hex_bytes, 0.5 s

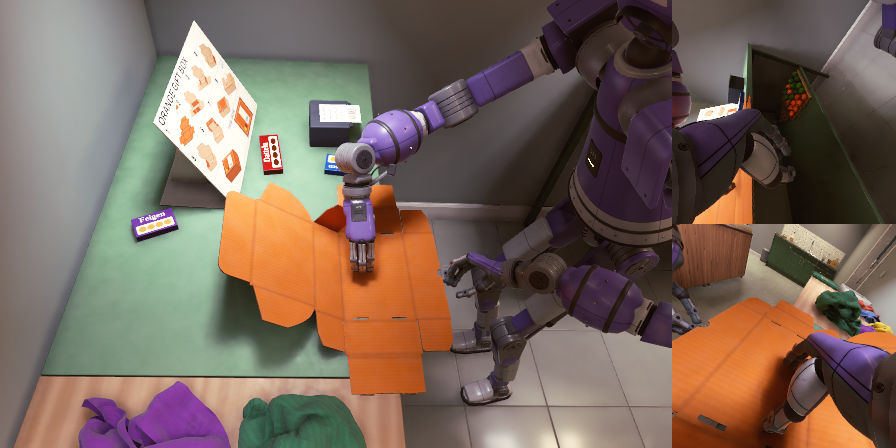R 127 947 714, 12 99 0, 2 0 -100, 84, tips 15 -3 124, 21 96 126, 4 96 125, -13 96 122. L 350 1010 658, -58 79 -20, 31 -2 -95, 18, tips 15 -32 124, 21 -63 125, 4 -65 125, -12 -66 122. Base. Camera 1773, 5 77 64, 100 -6 0

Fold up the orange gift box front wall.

7E28058EC80080080021E800800800800800800800800800800800800800800800800800800C13800800800800800800800800800800800800800800800
